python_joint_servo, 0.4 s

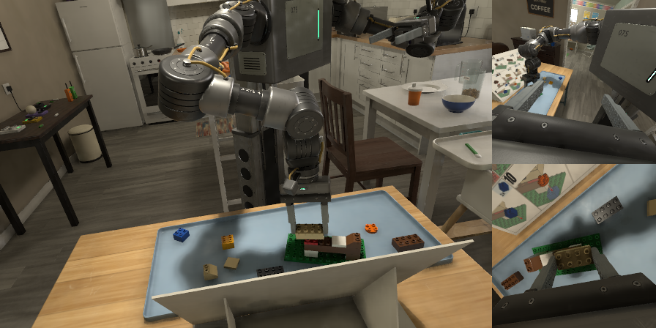R joints 64 64 -89 113 -71 -32 17, 427 -443 89, 19 -14 -97, -87 -48 -10, 63. L joints 60 33 -40 115 -67 43 -120, 376 53 438, -51 -83 -22, -84 54 -6, 110. Torso joints 836. Camera 743 -934 568, -64 62 -46, 73 68 -10
right.servo_j([1.125, 1.124, -1.557, 1.975, -1.241, -0.555, 0.290])
right.gripper.move(0.063)
left.servo_j([1.051, 0.580, -0.691, 2.004, -1.161, 0.743, -2.088])
left.gripper.move(0.110)
torso.move(0.836)

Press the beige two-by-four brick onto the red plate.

right.servo_j([1.105, 1.116, -1.561, 1.961, -1.217, -0.570, 0.276])
right.gripper.move(0.054)
